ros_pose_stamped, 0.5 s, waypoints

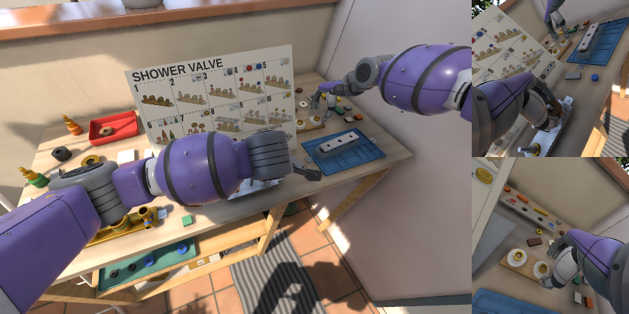R 707 -285 60, -1 0 -100, 97 23 0, 50, tips 15 15 124, 24 79 126, 6 80 125, -10 40 66. L 467 -85 51, 0 0 -100, -98 18 0, 35, tips 15 -21 124, 24 -71 125, 6 -71 125, -10 -41 62. Base. Head 0 52. Camera 173 0 488, 62 0 -78, 0 -100 0
right_pose: {position: {x: 0.7071, y: -0.2853, z: 0.0604}, orientation: {x: -0.622, y: -0.783, z: 0.001, w: 0.003}}
right_gripper: {position: 0.0498}
right_thumb: {thumb_x: 0.0148, thumb_y: 0.0146, thumb_z: 0.1245}
right_index: {index_x: 0.0237, index_y: 0.0793, index_z: 0.1255}
right_middle: {middle_x: 0.0063, middle_y: 0.0795, middle_z: 0.1254}
right_ring: {ring_x: -0.0101, ring_y: 0.0401, ring_z: 0.0663}
left_pose: {position: {x: 0.4669, y: -0.0845, z: 0.0510}, orientation: {x: 0.641, y: -0.768, z: 0.000, w: 0.001}}
left_gripper: {position: 0.0349}
left_thumb: {thumb_x: 0.0147, thumb_y: -0.0211, thumb_z: 0.1239}
left_index: {index_x: 0.0241, index_y: -0.0708, index_z: 0.1251}
left_middle: {middle_x: 0.0061, middle_y: -0.0712, middle_z: 0.1251}
left_ring: {ring_x: -0.0101, ring_y: -0.0407, ring_z: 0.0619}
base: {forward: 0.0000, left: 0.0000, turn_left: 0.000}
head: {pan: 0.001, tilt: 0.902}

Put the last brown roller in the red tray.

right_pose: {position: {x: 0.7066, y: -0.2851, z: 0.0603}, orientation: {x: -0.618, y: -0.786, z: 0.000, w: 0.004}}
right_gripper: {position: 0.0499}
right_thumb: {thumb_x: 0.0149, thumb_y: 0.0155, thumb_z: 0.1244}
right_index: {index_x: 0.0238, index_y: 0.0789, index_z: 0.1255}
right_middle: {middle_x: 0.0062, middle_y: 0.0798, middle_z: 0.1254}
right_ring: {ring_x: -0.0093, ring_y: 0.0401, ring_z: 0.0659}
left_pose: {position: {x: 0.4615, y: -0.0534, z: 0.1020}, orientation: {x: 0.643, y: -0.766, z: 0.000, w: 0.000}}
left_gripper: {position: 0.0202}
left_thumb: {thumb_x: 0.0159, thumb_y: -0.0377, thumb_z: 0.1209}
left_index: {index_x: 0.0230, index_y: -0.0626, index_z: 0.1234}
left_middle: {middle_x: 0.0060, middle_y: -0.0629, middle_z: 0.1230}
left_ring: {ring_x: -0.0101, ring_y: -0.0421, ring_z: 0.0571}
base: {forward: 0.0001, left: -0.0001, turn_left: 0.000}
head: {pan: -0.006, tilt: 0.903}
